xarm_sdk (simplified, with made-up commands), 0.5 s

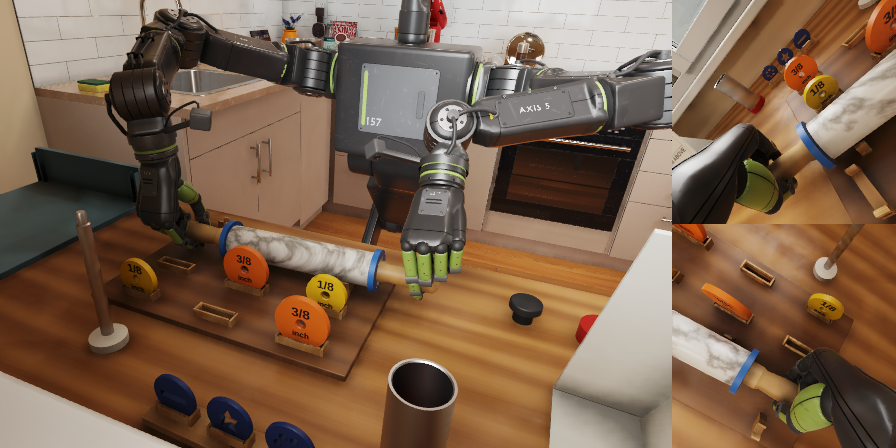R 522 -189 38, -62 18 -76, 78 0 -63, 1, tips 15 40 123, 16 67 125, 6 45 63, -10 42 56, -22 42 51. L 526 166 33, 4 12 -99, -100 0 -4, 0, tips 17 -37 123, 17 -54 123, 7 -46 61, -10 -42 56, -22 -42 51. Camera 1047 240 378, -84 -32 -44, -38 93 4
right.set_servo_cartesian([522.1, -188.7, 38.5, -140.4, -8.1, 83.7])
right.set_gripper_position(10)
right.move_thumb(15.1, 40.0, 122.9)
right.move_index(15.6, 67.1, 124.5)
right.move_middle(6.4, 45.2, 62.5)
right.move_ring(-10.3, 42.1, 56.0)
right.move_little(-22.0, 42.2, 50.7)
left.set_servo_cartesian([526.2, 165.5, 32.7, -177.7, 7.0, -89.5])
left.set_gripper_position(0)
left.move_thumb(16.7, -36.6, 122.5)
left.move_index(17.0, -54.0, 123.1)
left.move_middle(6.8, -46.1, 61.5)
left.move_ring(-10.0, -42.1, 56.2)
left.move_little(-21.9, -41.8, 51.1)

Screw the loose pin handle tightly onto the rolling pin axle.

right.set_servo_cartesian([522.5, -189.6, 40.2, -135.0, -7.4, 83.0])
right.set_gripper_position(0)
right.move_thumb(19.1, 68.7, 107.8)
right.move_index(20.3, 37.1, 112.1)
right.move_middle(6.5, 44.9, 62.4)
right.move_ring(-10.5, 42.3, 55.9)
right.move_little(-21.5, 41.8, 51.0)
left.set_servo_cartesian([526.5, 166.0, 35.4, -170.9, 6.7, -88.2])
left.move_thumb(19.5, -64.2, 109.3)
left.move_index(22.0, -28.2, 110.1)
left.move_middle(6.7, -45.4, 63.0)
left.move_ring(-10.0, -42.6, 55.7)
left.move_little(-21.5, -41.8, 50.9)
